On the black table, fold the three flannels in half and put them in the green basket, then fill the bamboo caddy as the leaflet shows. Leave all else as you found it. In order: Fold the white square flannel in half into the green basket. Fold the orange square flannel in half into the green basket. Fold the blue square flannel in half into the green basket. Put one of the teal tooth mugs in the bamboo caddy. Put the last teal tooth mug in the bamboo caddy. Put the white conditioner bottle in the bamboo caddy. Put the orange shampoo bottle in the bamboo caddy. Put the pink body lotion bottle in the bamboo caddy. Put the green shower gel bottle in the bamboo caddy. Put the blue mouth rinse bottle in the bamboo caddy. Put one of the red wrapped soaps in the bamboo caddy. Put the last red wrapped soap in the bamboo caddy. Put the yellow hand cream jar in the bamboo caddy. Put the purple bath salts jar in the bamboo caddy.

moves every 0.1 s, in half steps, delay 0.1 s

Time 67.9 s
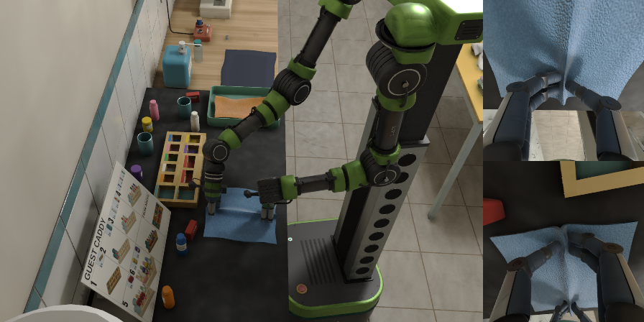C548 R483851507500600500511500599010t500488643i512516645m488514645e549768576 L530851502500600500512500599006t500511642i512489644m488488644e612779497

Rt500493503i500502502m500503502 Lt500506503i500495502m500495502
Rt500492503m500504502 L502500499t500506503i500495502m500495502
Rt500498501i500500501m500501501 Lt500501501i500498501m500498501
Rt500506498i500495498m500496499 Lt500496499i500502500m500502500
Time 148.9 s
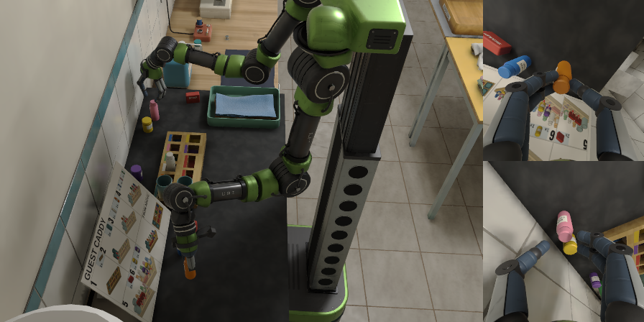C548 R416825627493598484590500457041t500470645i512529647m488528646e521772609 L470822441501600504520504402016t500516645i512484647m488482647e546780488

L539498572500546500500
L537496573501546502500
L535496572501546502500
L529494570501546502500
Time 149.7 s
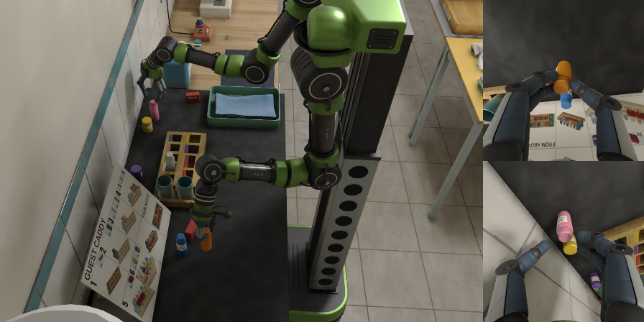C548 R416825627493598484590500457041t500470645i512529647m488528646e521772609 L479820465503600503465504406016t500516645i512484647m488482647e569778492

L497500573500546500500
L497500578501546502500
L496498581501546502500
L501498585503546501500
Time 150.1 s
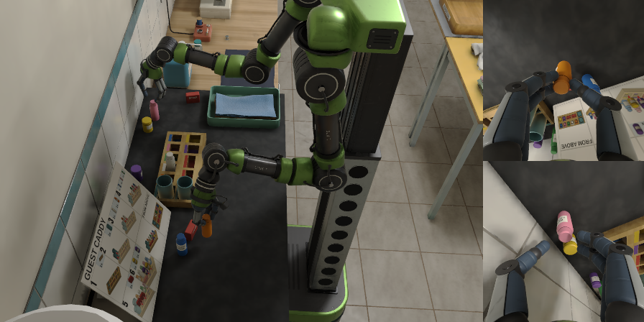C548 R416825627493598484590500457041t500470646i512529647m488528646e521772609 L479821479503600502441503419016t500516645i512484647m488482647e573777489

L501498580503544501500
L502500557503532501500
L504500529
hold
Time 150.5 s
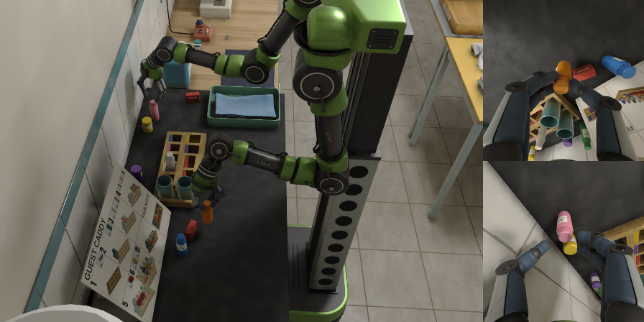C548 R416825627493598484590500457041t500470646i512529647m488528646e521772609 L479821490503600502425504433016t500516645i512484647m488482647e574777486

L503498501
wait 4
L501500497
hold
hold
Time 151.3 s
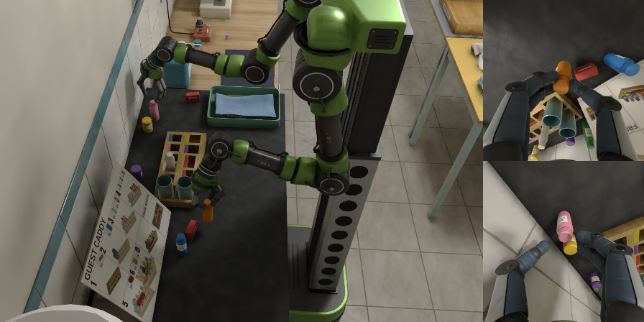C548 R416825627493598484590500457041t500470646i512529647m488528646e521772609 L479820490503600502425504434016t500516645i512484647m488482647e574777486

hold
L506498529500516500500
L507498557500532500500
L511498579500544500500
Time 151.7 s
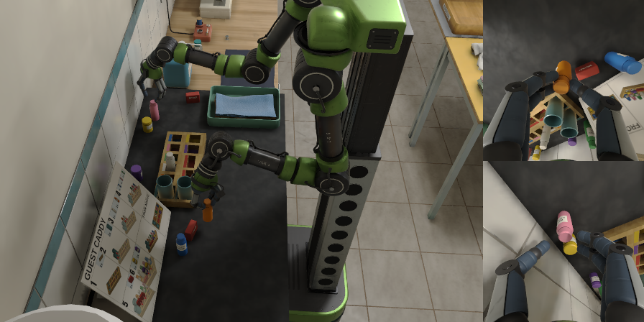C548 R416825627493598484590500457041t500470646i512529647m488528646e521772609 L479820493504600502421504439016t500516645i512484647m488482647e575777485

L513498583500546500500
L512500581500546500500
L507500580500546500500
L494500584502546499500
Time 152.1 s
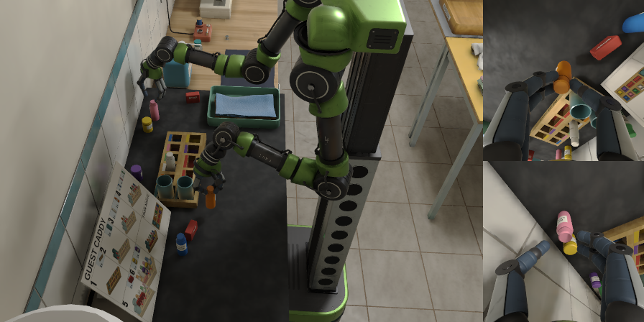C548 R416825627493598484590500457041t500470646i512529647m488528646e521772609 L480821508504600500407504463016t500516645i512484647m488482647e573777481

L478500590502546499500
L465500594502542499500
L458500593502540499500
L453498587501536502500
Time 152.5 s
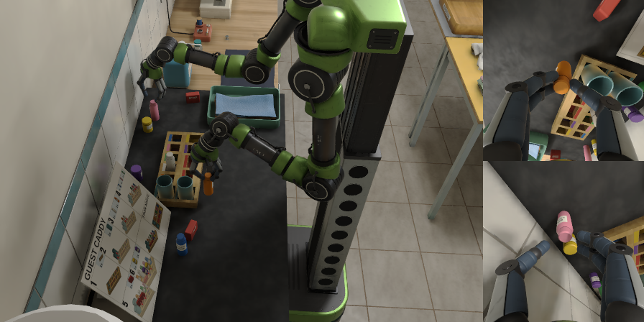C548 R416825627493598484590500457041t500470645i512529647m488528646e521772609 L476821521504600499401504486016t500516645i512484647m488482647e567778481

L450496577501532502500
L442496561501528502500
L435498544502524499500
L432500526502520499500
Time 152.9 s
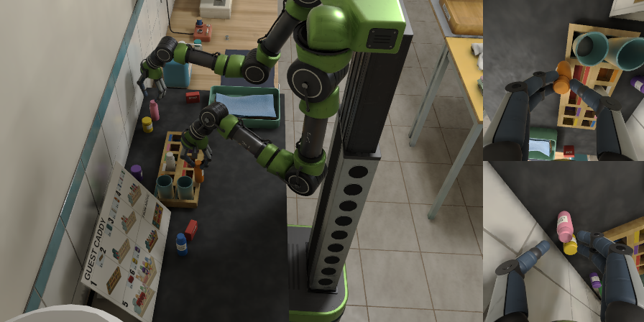C548 R416825627493598484590500457041t500470646i512529647m488528646e521772609 L465821535504600498400504507016t500516645i512484647m488482647e553780489

L433502514503516501500
L437502508501510502500
L442502505501508502500
L447500502
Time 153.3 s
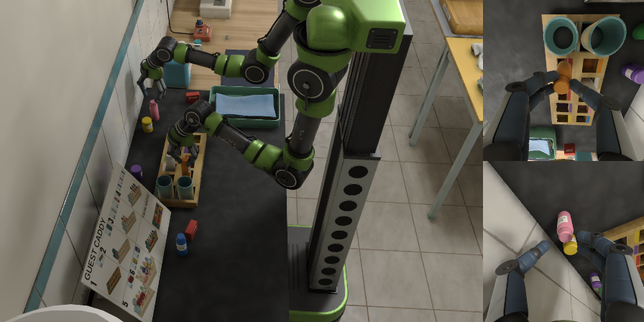C548 R416825627493598484590500457041t500470645i512529647m488528646e521772609 L455821538504600498401504514016t500516645i512484647m488482647e546780493

L452500502501504502500
L457500500
L462502499
L466500499
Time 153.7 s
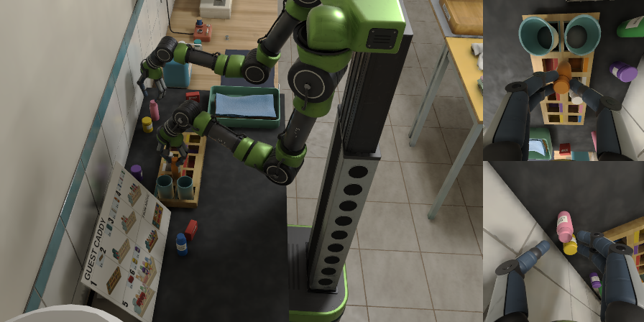C548 R416825627493598484590500457041t500470646i512529647m488528646e521772609 L446822538504600498401504516016t500516645i512484647m488482647e537778497

L472500498t500492498m500510497
L475500499
L479500498
L486500498
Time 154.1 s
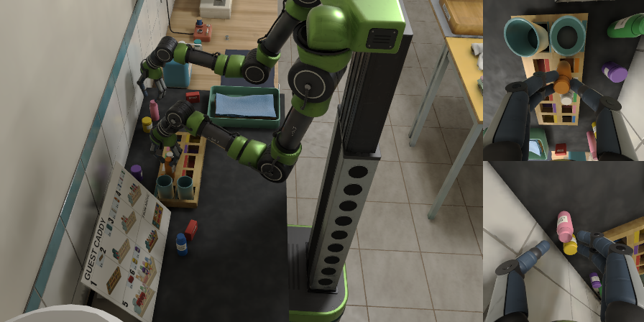C548 R416825627493598484590500457041t500470645i512529647m488528646e521772609 L441822538504600498401504516016t500517646i512485646m488483647e534778499

hold
hold
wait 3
L504502498
L504506498
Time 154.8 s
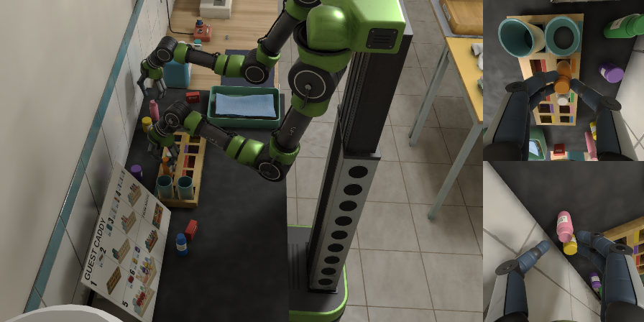C548 R416825627493598484590500457041t500470645i512529647m488528646e521772609 L440822538503600498401504516016t500517646i512485646m488483647e533777499

L504510498
L502510499
L502512499
L502512499
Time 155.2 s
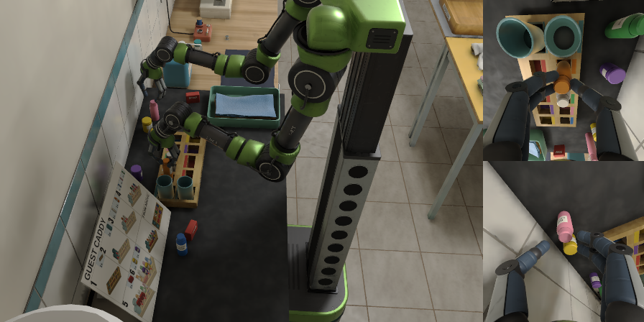C548 R416825627493598484590500457041t500470645i512529647m488528646e521772609 L440824538503600498401504516016t500517646i512485646m488483647e533778499

L502512499
L502514499
L502516499
L504516498
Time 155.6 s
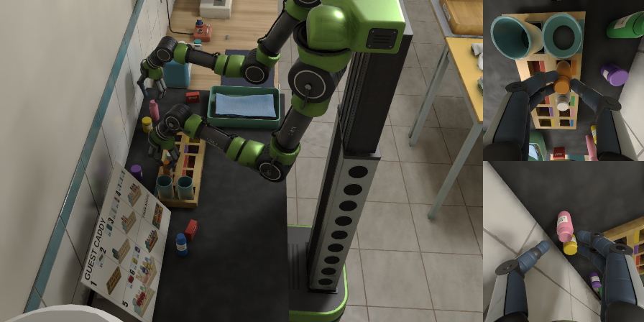C548 R416825627493598484590500457041t500470646i512529647m488528646e521772609 L440827538503600498401504516016t500517646i512485646m488483647e533778499

L502514499
L502512499
L502510499
L502510499
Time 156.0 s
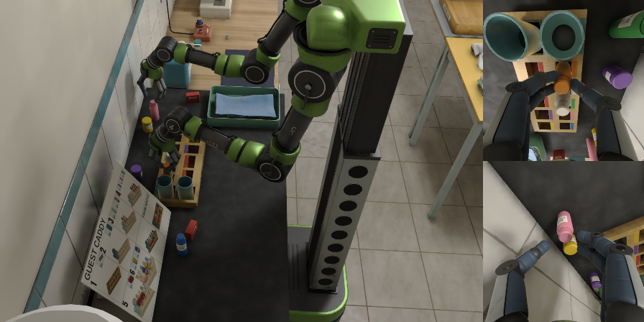C548 R416825627493598484590500457041t500470646i512529647m488528646e521772609 L440829538503600498401504516016t500517646i512485646m488483647e533778499

hold
hold
hold
Lt500495499i500504499m500504499
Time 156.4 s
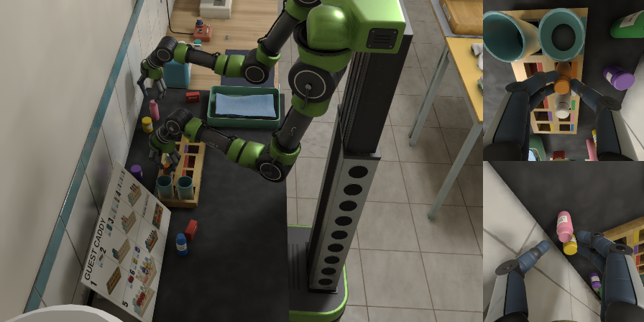C548 R416825627493598484590500457041t500470645i512529647m488528646e521772609 L440830538503600498401503516016t500517646i512485646m488483647e533778499

Lt500501500i500501500m500501500
Lt500502500i500498500m500499500
Lt500503500i500497500m500497500
Lt500503500i500496500m500496500
Lt500508500i500492500m500492500
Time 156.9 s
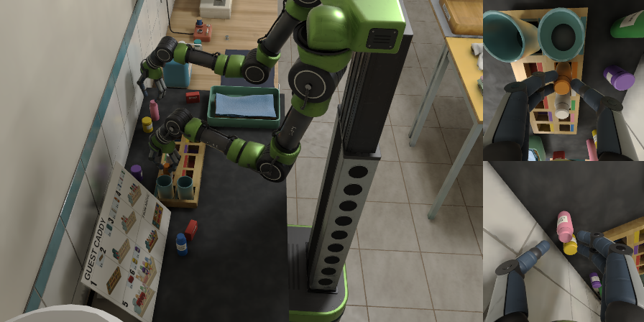C548 R416825627493598484590500457041t500470646i512529647m488528646e521772609 L440831538503600498401504516022t500520646i512482647m488480647e533778499

Lt500509500i500491500m500491500
Lt500507499m500494499
hold
Li500498500
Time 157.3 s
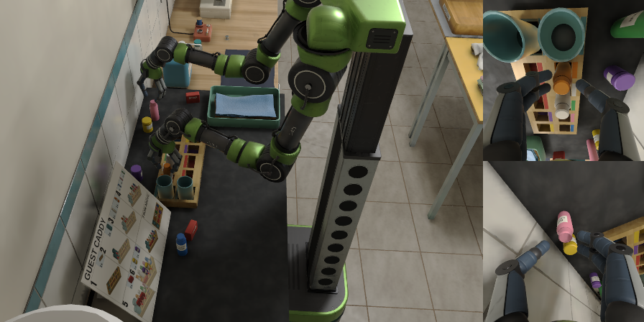C548 R416825627493598484590500457041t500470645i512529647m488528646e521772609 L440831538503600498401504516039t500529645i512473647m488473646e533778499

L502494499
L502486499501502502500
L502476499
L502468499
L503462496
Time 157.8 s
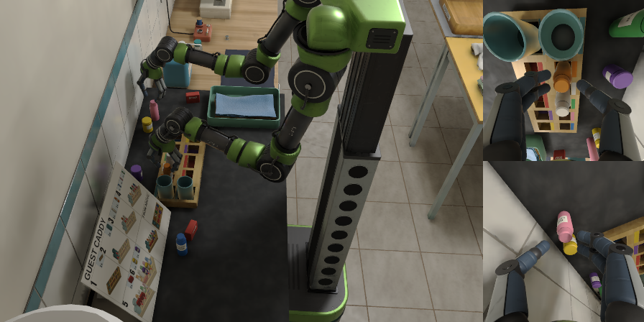C548 R416825627493598484590500457041t500470646i512529647m488528646e521772609 L440828538503600499401503517039t500529645i512473647m488472646e534778499

L503458496500498500500
L510458488501492502500i500499500
L519462477501482502500
L533472463502472504500t500501500m500499500
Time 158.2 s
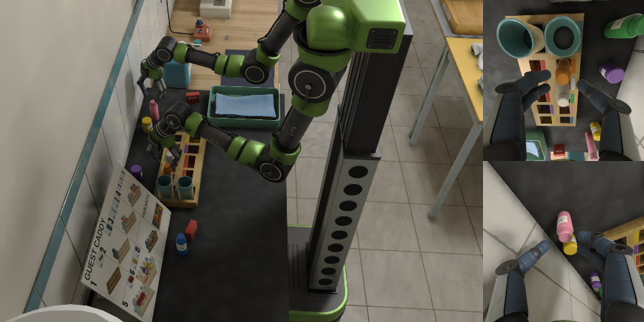C548 R416825627493598484590500457041t500470645i512529647m488528646e521772609 L440821537502600499401502515040t500529645i512473647m488472646e535778498

L539484453502464504500i500499500
L541496448499458503500i500499500
L536502448498456501500
L530506449497456499500
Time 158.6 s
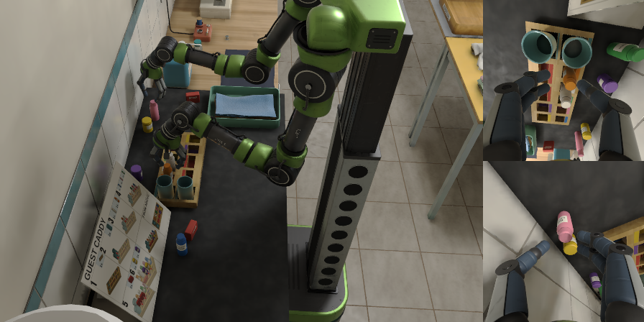C548 R416825627493598484590500457041t500470646i512529647m488528646e521772609 L445819531500600500400500497041t500530645i512472647m488472646e540779495

L522508451498456496500
L519508450498456496500
L517508449498456496500
L517506446496456497500
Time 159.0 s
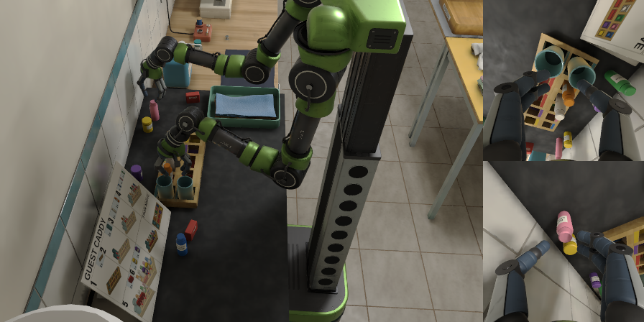C548 R416825627493598484590500457041t500470645i512529647m488528646e521772609 L450820521502600500406502467041t500530645i512471647m488472646e544779493

L516504444496456497500
L516502443495456498500
L516502443495456498500
L516502443495456498500
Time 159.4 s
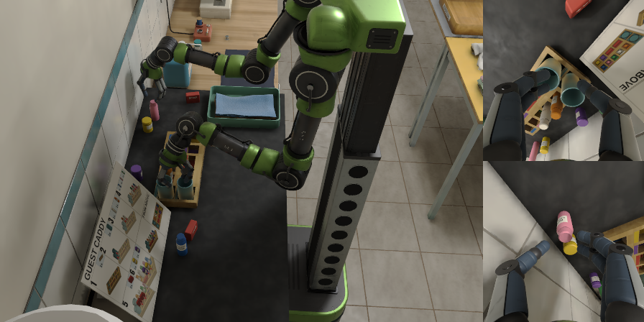C548 R416825627493598484590500457041t500470646i512529647m488528646e521772609 L452821511503600498418502443041t500530645i512471647m488472646e545780492

L516502444497456499500
L516500444497456499500t500501500i500499500m500499500
L516500444497456499500
L516498444497456499500
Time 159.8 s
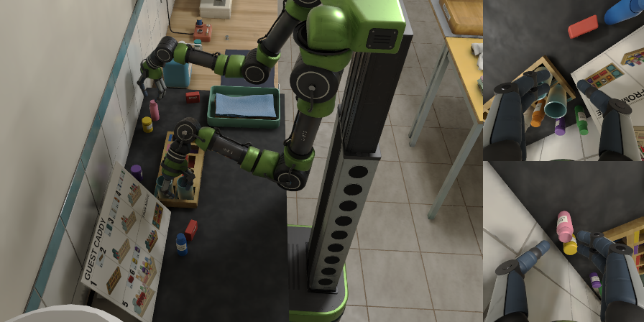C548 R416825627493598484590500457041t500470646i512529647m488528646e521772609 L455822503504600498433501426042t500530645i512471647m488471646e546780492

L516500444497456499500
L516500447498456501500
L514500448498456501500
L513502446498456501500
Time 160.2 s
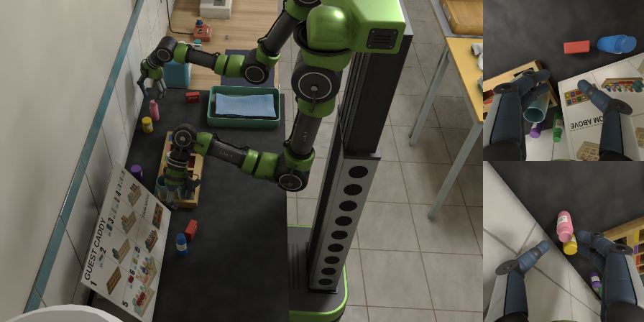C548 R416825627493598484590500457041t500470645i512529647m488528646e521772609 L457822492505600498458501409043t500531645i512471647m488471646e546780491

L509502444500456500500
L506504441499458498500
L503506440499458498500
L501506441499462498500
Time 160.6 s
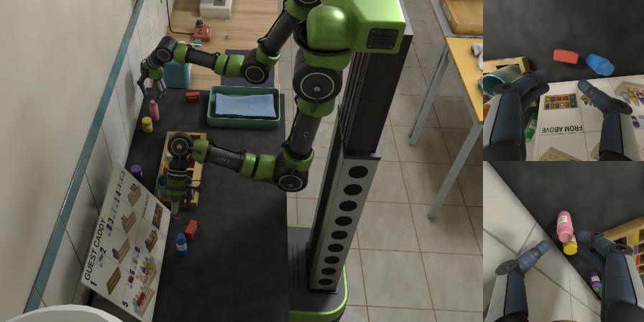C548 R416825627493598484590500457041t500470646i512529647m488528646e521772609 L459822483506600500482501402043t500531645i512471647m488471646e543779491

L499506445499464498500
L500504451499470498500
L500504455498474496500
L501502459499478498500
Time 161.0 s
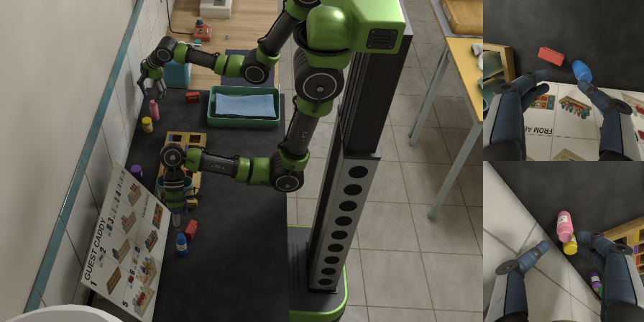C548 R416825627493598484590500457041t500470646i512529647m488528646e521772609 L458824474507600501503500400043t500531645i512471647m488471646e539779490

L501502463501480497500
L502502465501482497500
L501500468499482498500
L502500477499486498500
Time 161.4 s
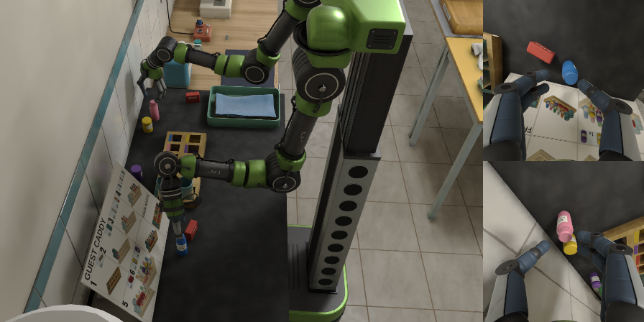C548 R416825627493598484590500457041t500470646i512529647m488528646e521772609 L458824468508600502514501401043t500531645i512471647m488471646e537779489

L503500487
hold
hold
hold
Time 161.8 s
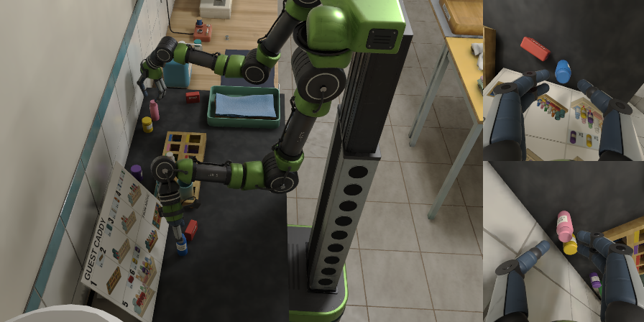C548 R416825627493598484590500457041t500470646i512529647m488528646e521772609 L458824465509600502520500402043t500531645i512471647m488471646e536778488

R504508498
R503518496
R503528496
R501530497
R502528499
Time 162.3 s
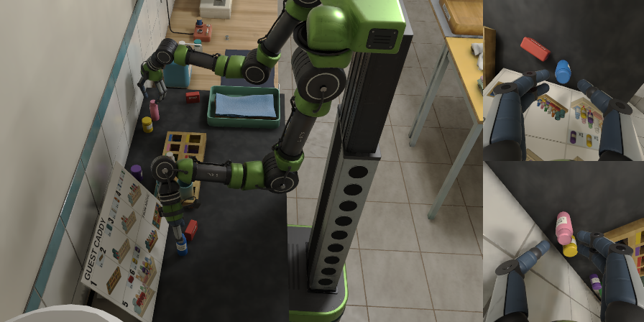C548 R416828627493598484590500457041t500470646i512529647m488528646e521772609 L458824465509600502520500402043t500531645i512471647m488471646e536778488

R502522499
R502514499
hold
hold
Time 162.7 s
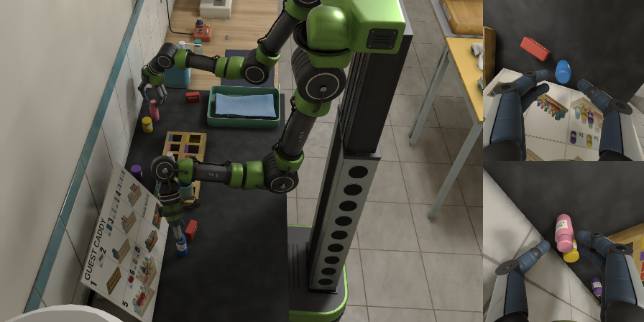C548 R416832627493598484590500457041t500470645i512529647m488528646e521772609 L458824465509600502520500402043t500531645i512471647m488471646e536778488

hold
R503498501
hold
Rt500505500i500495500m500496500
hold
Rt500505500i500495500m500496500
Rt500505500i500495500m500496500
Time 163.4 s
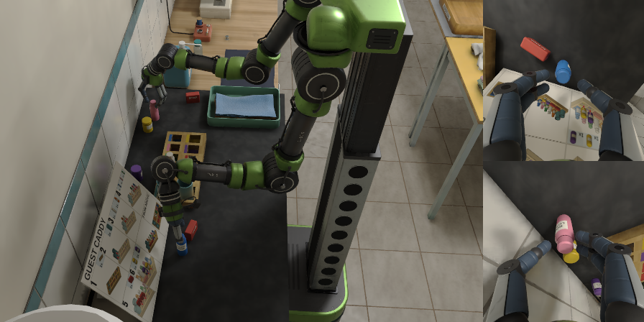C548 R416832627493598484590500457036t500473645i512526647m488526646e521772609 L458824465509600502520500402043t500531645i512471647m488471646e536778488

Rt500505500i500495500m500496500
Rt500505500i500495500m500496500
Rt500505500i500495500m500496500
Rt500505500i500495500m500496500
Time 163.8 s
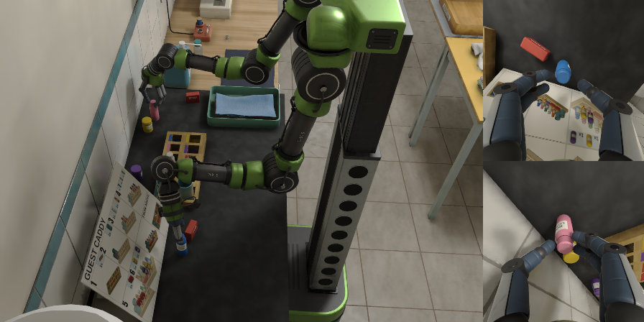C548 R416832627493598484590500457024t500480645i512520647m488521646e521772609 L458824465509600502520500402043t500531645i512471647m488471646e536778488

Rt500505500i500495500m500496500
Rt500501500i500498500m500496500
Rt500501499m500500501
Rt500505498i500496498m500498499
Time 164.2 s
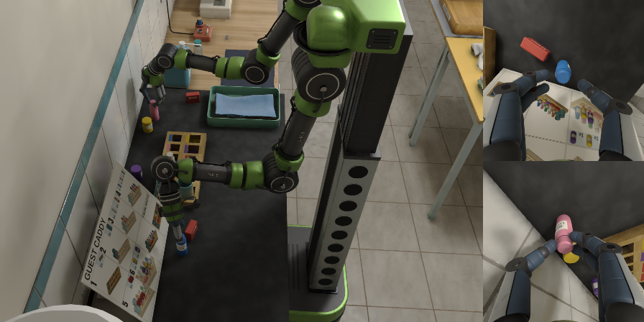C548 R416832627493598484590500457019t500482646i512517647m488518647e521772609 L458824465509600502520500402043t500531645i512471647m488471646e536778488

Rt500509497i500493498m500495498
Rt500511496i500492497m500493497
hold
Ri500491497
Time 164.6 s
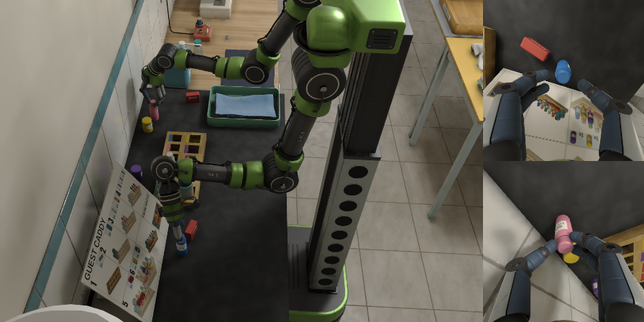C548 R416832627493598484590500457017t500484645i512517647m488518646e521772609 L458824465509600502520500402043t500531645i512471647m488471646e536778488

Rt500509497
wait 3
R502498499
R501498497
hold
hold
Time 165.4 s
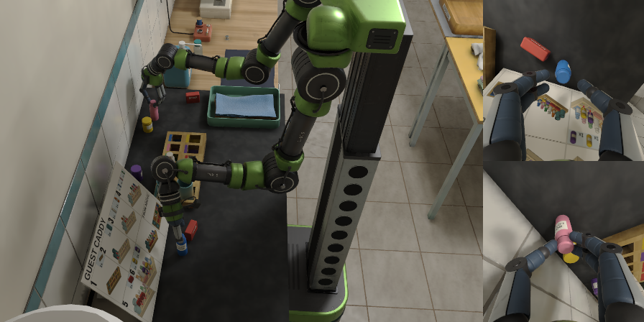C548 R416832627493598484590500457016t500484645i512517647m488518646e521772609 L458824465509600502520500402043t500531645i512471647m488471646e536778488

hold
R503488501
R504478500
R506466499
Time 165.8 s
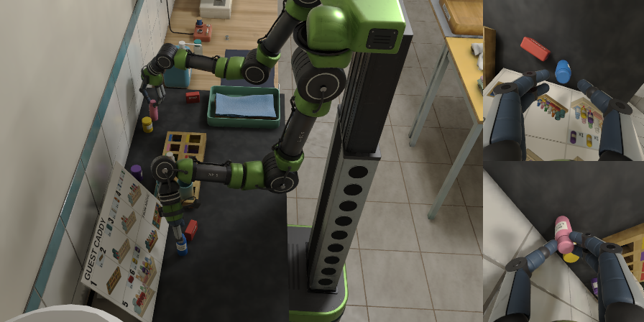C548 R416831627493598484590500457016t500484645i512517647m488518646e521772609 L458824465509600502520500402043t500531645i512471647m488471646e536778488

R510462497
R520460492499506498500
R532464488498514496500
R545472479497524495500
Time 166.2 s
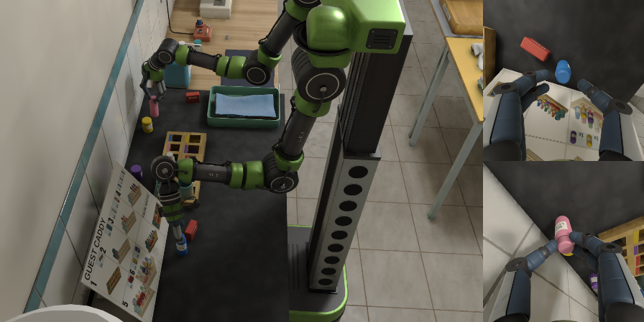C548 R419824626493598484589499454016t500484645i512517647m488518646e523773608 L458824465509600502520500402043t500531645i512471647m488471646e536778488

R553482473496532493500
R556488465497536490500
R557494462499540489500
R552496457500542491500
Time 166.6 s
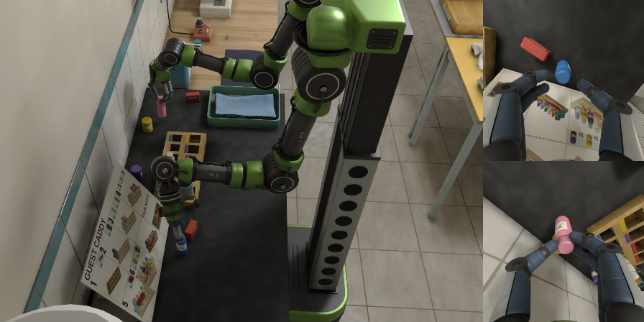C548 R428822620494599484577494437016t500484645i512517647m488518646e530776605 L458824465509600502520500402043t500531645i512471647m488471646e536778488

R545496457501544493500
R540496455503546496500 L502498499
R533494454504546500500
R528494450505544502500
